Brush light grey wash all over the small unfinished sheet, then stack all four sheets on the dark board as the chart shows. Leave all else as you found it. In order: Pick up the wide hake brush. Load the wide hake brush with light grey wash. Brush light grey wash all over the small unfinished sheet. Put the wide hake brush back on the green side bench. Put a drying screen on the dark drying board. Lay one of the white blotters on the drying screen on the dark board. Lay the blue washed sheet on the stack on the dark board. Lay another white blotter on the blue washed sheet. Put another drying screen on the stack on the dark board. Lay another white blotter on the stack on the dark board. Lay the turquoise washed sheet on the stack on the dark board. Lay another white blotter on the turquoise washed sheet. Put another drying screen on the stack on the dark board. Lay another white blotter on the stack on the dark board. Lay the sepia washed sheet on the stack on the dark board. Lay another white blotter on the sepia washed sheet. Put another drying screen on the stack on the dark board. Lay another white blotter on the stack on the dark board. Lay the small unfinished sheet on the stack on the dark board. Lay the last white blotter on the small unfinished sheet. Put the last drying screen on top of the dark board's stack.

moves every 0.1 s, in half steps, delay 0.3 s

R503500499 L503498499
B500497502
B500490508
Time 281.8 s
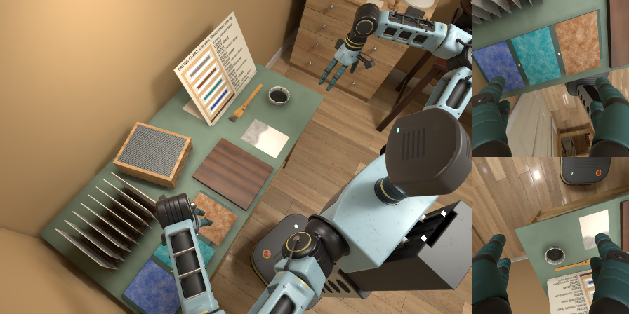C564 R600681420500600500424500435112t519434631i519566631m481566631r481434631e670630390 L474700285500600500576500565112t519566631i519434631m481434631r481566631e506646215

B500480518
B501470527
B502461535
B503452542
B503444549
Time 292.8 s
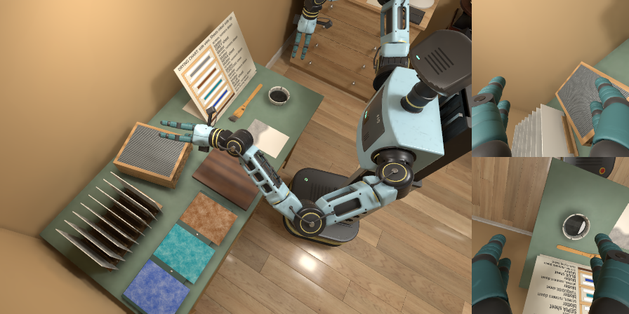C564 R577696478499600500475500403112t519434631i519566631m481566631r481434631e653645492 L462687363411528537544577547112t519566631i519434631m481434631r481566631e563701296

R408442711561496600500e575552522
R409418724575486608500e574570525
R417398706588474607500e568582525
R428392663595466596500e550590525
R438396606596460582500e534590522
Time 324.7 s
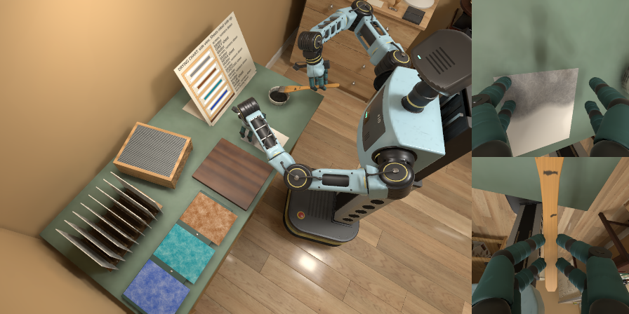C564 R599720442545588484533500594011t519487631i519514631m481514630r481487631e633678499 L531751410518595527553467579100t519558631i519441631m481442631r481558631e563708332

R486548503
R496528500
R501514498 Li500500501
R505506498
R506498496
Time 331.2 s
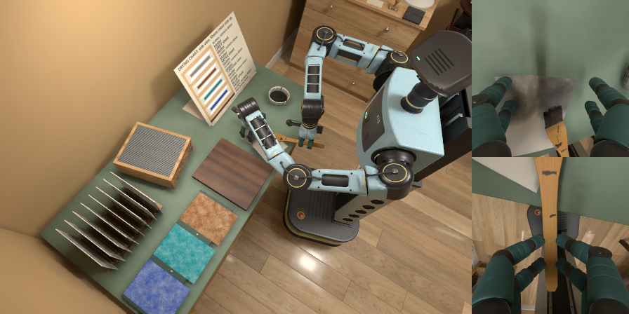C564 R589748388518598493535500594011t518487631i519514631m481514630r481487631e594683465 L531751410519594527553467579100t519558631i519442631m481442631r481558631e562707332

R562500458 Lm500499500
R560500459
R542500470
Lm500498499
hold
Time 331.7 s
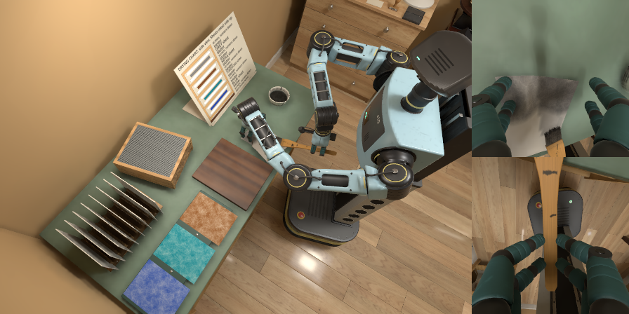C564 R601748380518598493535500594011t519487631i519514631m481514630r481487631e591684459 L531751410519594527553467578100t519558631i519442631m481442631r481558631e562707332

hold
R503500499
Li500498500
R505500498
R518500488
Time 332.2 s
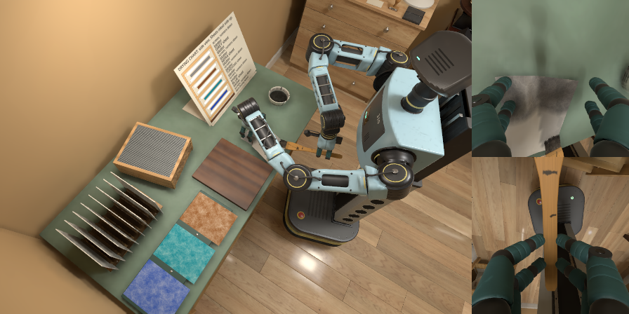C564 R604748378519598493535500594011t519487631i519514631m481514630r481487631e590684457 L531751410518594527553467578100t519558631i519442631m481442631r481558631e562708331

R533496477
R538476474
R533452483499500497500 Lm500499500
R519432518497500492500
R507422557495500485500
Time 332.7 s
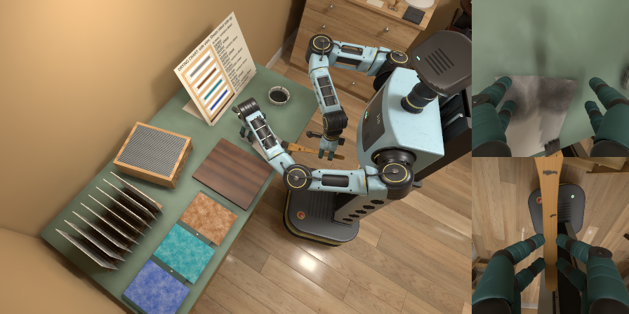C564 R608748375519598493535500594011t519487631i519514631m481514630r481487631e589684454 L531751410518594527553467578100t519558631i519442631m481442631r481558631e562708331

R500418586493500480500
R497418602492500477500 Lm500498500
R494422610493500475500
R491428613494500478500 Li500497499
R487438618495498481500
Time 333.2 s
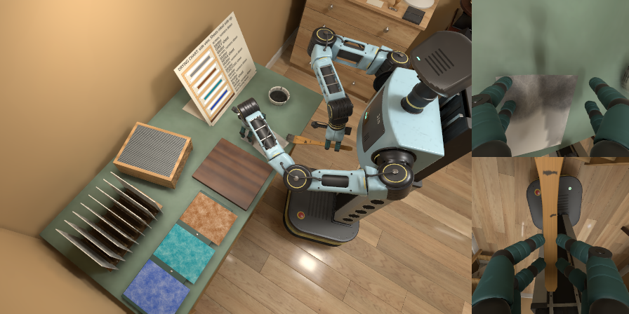C564 R610733384526596489535501594011t519487631i519514631m481514630r481487631e594681466 L531751410518594528553467578100t519558631i519442631m481442631r481558631e562708331

R482448624496498483500
R477462631497498486500
R472474638498500488500
R471482641500500489500e603500570
R470484643499500491500 Li500498500
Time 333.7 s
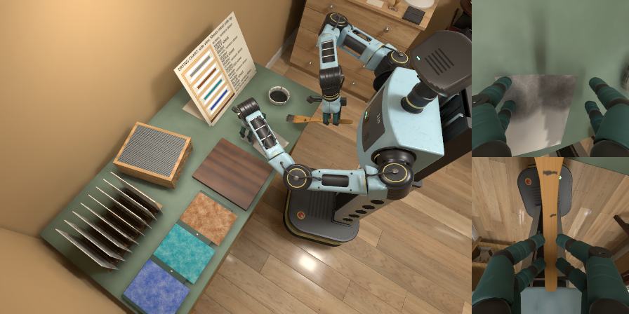C564 R607722406537592485535501594011t519487631i519514631m481514630r481487631e611680486 L531751410518594527553467579100t519558631i519442631m481442631r481558631e562708331

R469484645499498491500
R471486637i500463476m500465476r500536475
R479490601500498494500
R489494560
Li500499500m500500501
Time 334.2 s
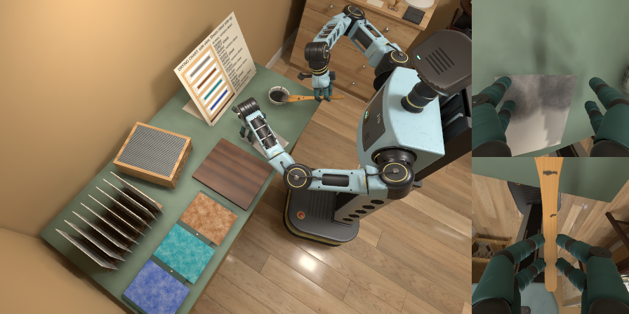C564 R602718433542589483535501594011t519487631i519514631m481514630r481487631e630681498 L531751410518594527553467579101t519558631i519441631m481441631r481558631e563707331

Lm500501500
R499500502
R500500500502500501500
R498504499
R490522503501500498500
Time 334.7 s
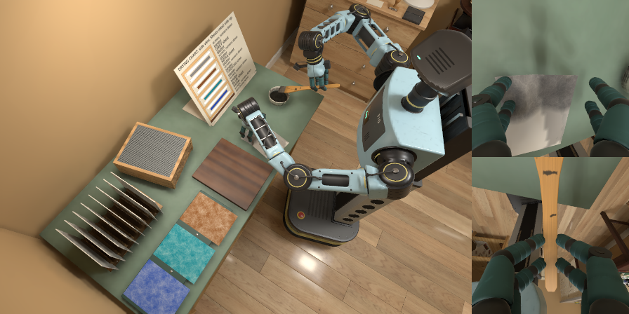C564 R600718441544588483535500594011t519487631i519514631m481514630r481487631e633681499 L531751410518595527553467579100t519558631i519442631m481442631r481558631e562707332

R480546507499498497500
R474566511498498495500
R473572513498496495500
R479564509 Li500499499
R487548506
